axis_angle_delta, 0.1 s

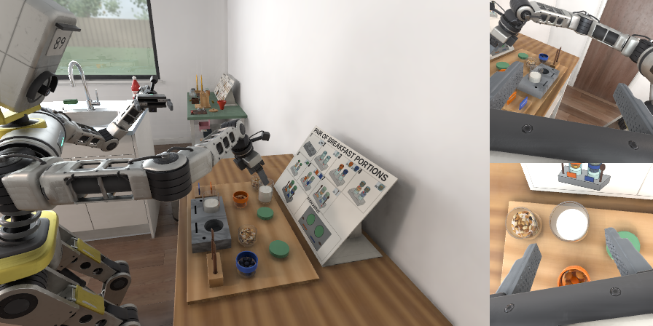R 654 -190 125, 49 0 -87, -1 -100 0, 78. L 409 183 312, -8 -99 -7, -99 7 8, 110. Base. Camera 226 -802 544, 47 77 -44, 86 -51 2

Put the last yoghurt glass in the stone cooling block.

right position: 2.0 -0.1 -0.4; rotation: 0.07 -0.43 -0.90 1.4
left position: 0.0 0.0 0.0
base: 0.0 0.0 0.0
